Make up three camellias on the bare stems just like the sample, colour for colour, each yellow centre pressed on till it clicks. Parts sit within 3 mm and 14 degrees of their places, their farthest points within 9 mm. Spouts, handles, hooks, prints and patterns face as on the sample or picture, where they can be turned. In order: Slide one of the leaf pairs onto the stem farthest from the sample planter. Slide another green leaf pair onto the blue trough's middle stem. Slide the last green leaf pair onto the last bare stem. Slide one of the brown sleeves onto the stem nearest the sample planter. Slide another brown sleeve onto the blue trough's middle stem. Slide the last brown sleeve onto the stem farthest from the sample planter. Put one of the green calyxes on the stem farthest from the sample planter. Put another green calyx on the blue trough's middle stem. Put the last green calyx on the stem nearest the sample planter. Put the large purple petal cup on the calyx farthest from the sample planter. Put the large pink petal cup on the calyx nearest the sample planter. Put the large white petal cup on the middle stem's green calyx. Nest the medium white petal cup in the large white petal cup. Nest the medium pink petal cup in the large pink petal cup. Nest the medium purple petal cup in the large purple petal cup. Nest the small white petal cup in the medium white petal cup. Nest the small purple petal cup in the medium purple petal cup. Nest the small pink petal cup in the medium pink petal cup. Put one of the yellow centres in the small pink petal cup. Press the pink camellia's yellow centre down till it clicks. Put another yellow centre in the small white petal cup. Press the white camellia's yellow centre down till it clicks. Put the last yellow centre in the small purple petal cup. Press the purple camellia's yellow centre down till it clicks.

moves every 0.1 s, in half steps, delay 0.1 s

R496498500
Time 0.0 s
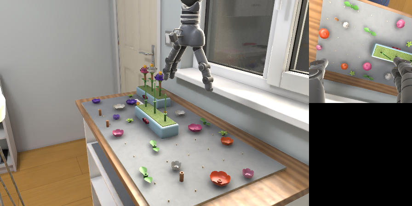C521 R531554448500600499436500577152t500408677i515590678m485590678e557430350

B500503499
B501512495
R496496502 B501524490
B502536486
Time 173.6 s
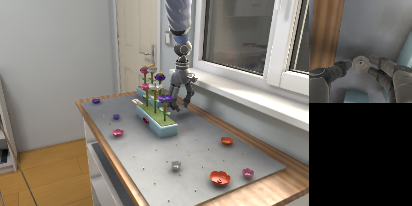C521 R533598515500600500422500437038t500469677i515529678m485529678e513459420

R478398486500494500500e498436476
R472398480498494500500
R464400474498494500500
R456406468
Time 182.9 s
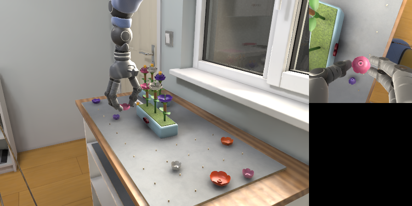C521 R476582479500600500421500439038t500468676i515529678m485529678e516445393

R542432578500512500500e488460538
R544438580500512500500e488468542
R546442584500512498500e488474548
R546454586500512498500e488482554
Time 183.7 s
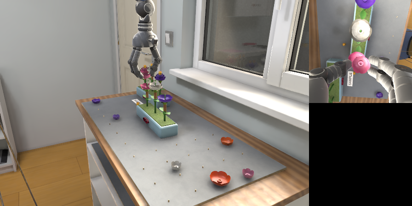C521 R494564512499600499412499453038t500468676i515529678m485529678e511437413

hold
R496498500500500500500
hold
hold
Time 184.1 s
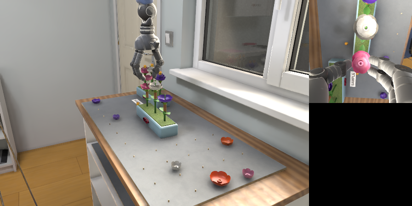C521 R495566513499600500412499453038t500468676i515529678m485529678e511438414

R496504502500496502500
R496510500498492504500
hold
R496500500
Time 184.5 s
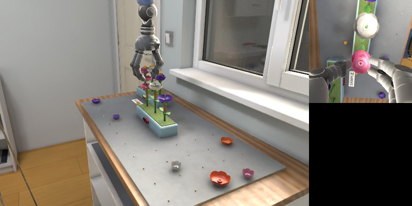C521 R495567513498600499413498451038t500468676i515529678m485529678e511439414

hold
hold
R496500502500498500500
R496502502
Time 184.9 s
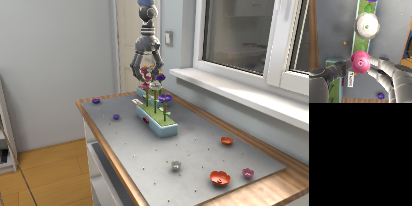C521 R495567513498600499413497450038t500468676i515529678m485529678e511439414

R496506502500498500500
R498510502
R498516500
R498518500
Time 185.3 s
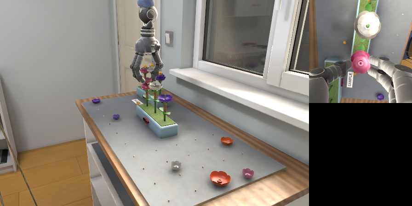C521 R495569513497600499414497449038t500468676i515529678m485529678e511440415

R496512500500500500500
hold
R496498502
hold
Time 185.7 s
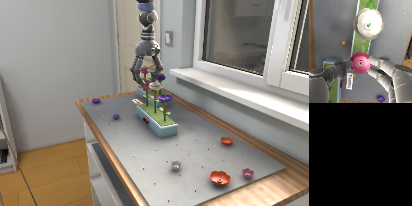C521 R495572513497600499414497449038t500468676i515528678m485529678e511442415

Rt500503500i500498500
Rt500501500i500499500m500499500
Rt500499500i500501500m500501500
Rt500498500i500502500m500503500
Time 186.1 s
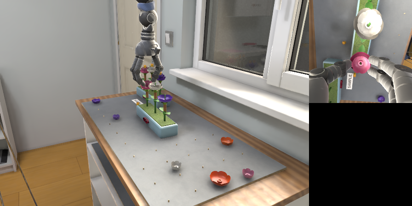C521 R495572513497600499414497449039t500468677i515529678m485529678e511442415

Rt500497500i500504500m500504500
Rt500496500i500505500m500505500
Rt500494500i500508500m500507500
hold
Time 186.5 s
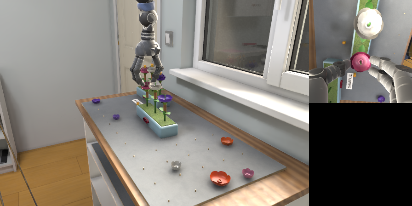C521 R494572513497600499414497449045t500465677i515532678m485533678e511442415

hold
hold
R496494500
R492474504
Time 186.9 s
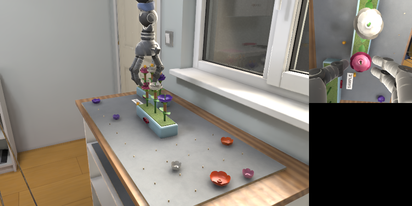C521 R494572513497600499414497449055t500460677i515538678m485538678e511442415

R482456512500502500500
R450464530500506500500e488482530
R418486550500508498500
R404506560498508498500
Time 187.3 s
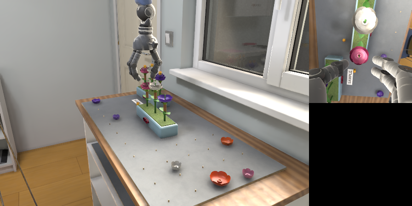C521 R487566517497600499413497452056t500460677i515538678m485538678e509439422

R406518562500508500500
R406526560500508500500
R406530556500508500500e474526580
R406532558502510498500
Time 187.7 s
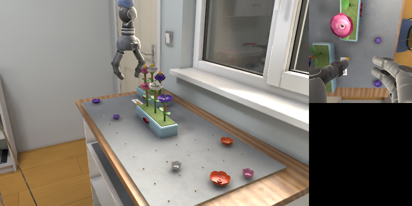C521 R470569528498600499410498456056t500460677i515538678m485538678e505443435

R410532558502510498500
R406538556500508500500
R410540556500508500500
R412546554502508498500
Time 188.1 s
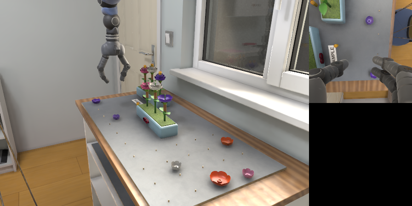C521 R451577541499600499407499463056t500460677i515538678m485538678e498450453

R414548554502508498500e456548576
R416556550502508498500e452548574
R424560546502508498500e452552568
R442562534502508500500e466556548
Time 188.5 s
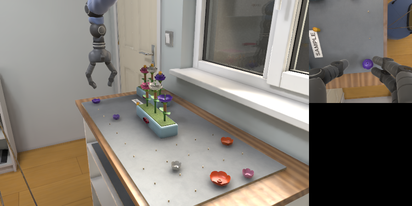C521 R433588552500600499405500468056t500460677i515538678m485538678e488459470

R464550522502506500500
R484532508
hold
hold
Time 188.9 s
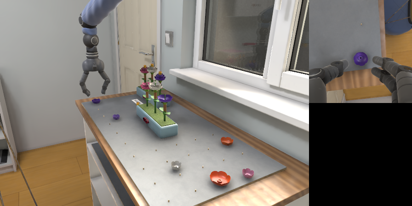C521 R424600558500600500404500472056t500460677i515538678m485538678e482468478

R500496500500500500500
hold
R498498500
hold
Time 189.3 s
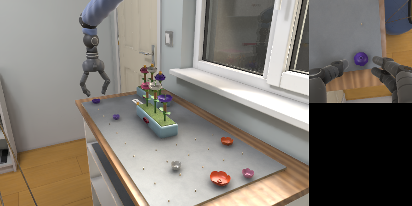C521 R424599558500600500404500472056t500460677i515538678m485538678e481468478

hold
hold
R500498498
hold
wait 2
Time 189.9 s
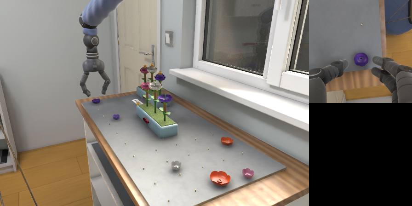C521 R424599557500600500404500472056t500460677i515538678m485538678e482468478

R496520500
R496542500
R496550500
R498542502
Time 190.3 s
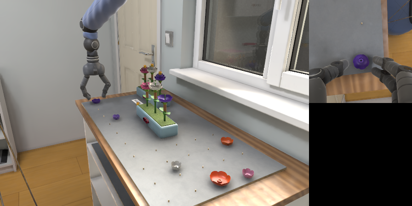C521 R424605557500600500404500472056t500460677i515538678m485538678e481472479

R498522500
hold
R496498498
hold
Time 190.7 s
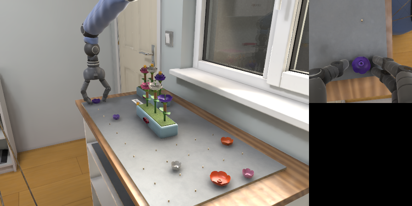C521 R424610557500600500404500472056t500460677i515538678m485538678e481476479

hold
hold
Rt500506500i500495500m500494500
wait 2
Rt500506500i500495500m500494500
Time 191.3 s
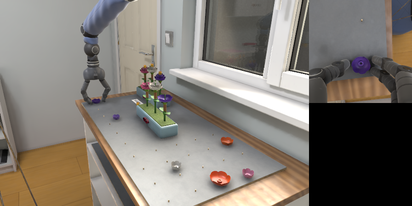C521 R424610557500600500404500472047t500465677i515535678m485534678e481476479

Rt500506500i500495500m500494500
Rt500506500m500494500
Rt500501499i500495500m500499499
Rt500502499i500499500m500498499
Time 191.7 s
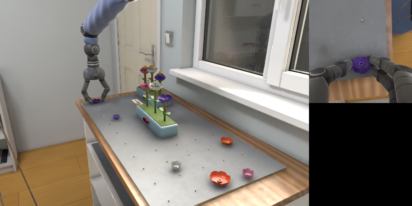C521 R424610557500600500404500472039t500469677i515530678m485530679e481476479

Rt500505499i500498500m500496499
Rt500507498m500495499
R498490500t500505499m500496499
R498474500i500498499
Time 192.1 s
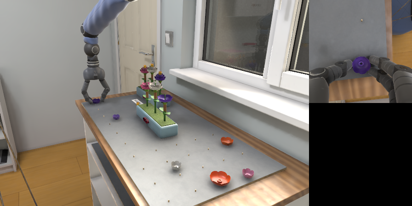C521 R424610557500600500404500472037t500470677i515530678m485530678e481476479

R506454492
R518434480500496500500e522450474
R534424466500494500500e534438458
R550428452500492500500i500497499m500495499e544442442
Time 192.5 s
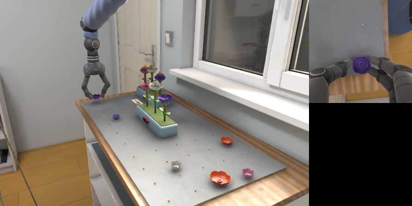C521 R427599555500600500404501471037t500470677i515530678m485530678e485466474

R560434442500492500500t500505499e550448430
R562442436498492502500e548454426
R564446436498492500500
R566450434498492500500
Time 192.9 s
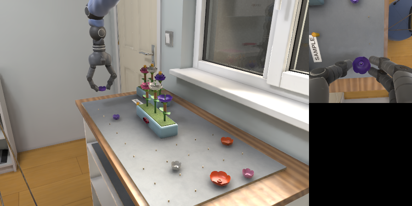C521 R438587544500600501406500466037t500470677i515530678m485530678e493457462

R568452432498492500500
R566456434498492500500
R568456434500492500500e534458410
R568460432500492500500
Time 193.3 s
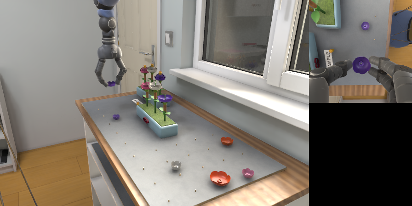C521 R453577530500600500408500460037t500470677i515530678m485530678e503448444

R570460432498492500500
R570464432498492500500
R572466432498492498500
R568470430498492500500e516474412
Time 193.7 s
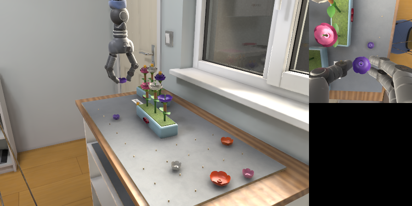C521 R469569515500600501411500455037t500470677i515530678m485530678e509441423

R570468430498492500500e514472406
R572470430500492500500e512482404
R572474430500492498500e508486410
R572478428498492498500e506488412
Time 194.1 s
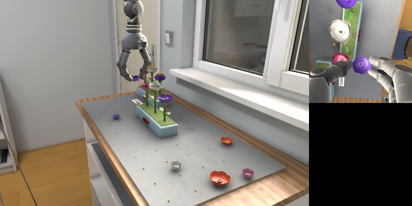C521 R487562498500600501414500448037t500470677i515530678m485530678e512434398

R570480430498492500500e502488418
R574484428498492500500
R572494430500492498500
R570506432500492498500
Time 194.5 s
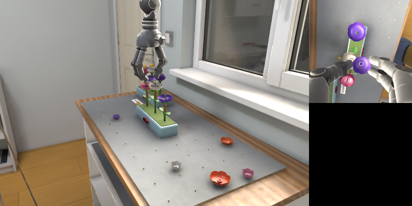C521 R501559484499600500417500444037t500470677i515530678m485530678e513432384

R554520446498494498500
R532532468498496498500e504520476
R512530488e504516494
R502514496
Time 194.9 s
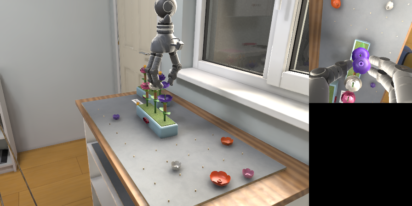C521 R513565472500600500420500440037t500470677i515530678m485530678e513436372

hold
R496496500500500500500
hold
hold
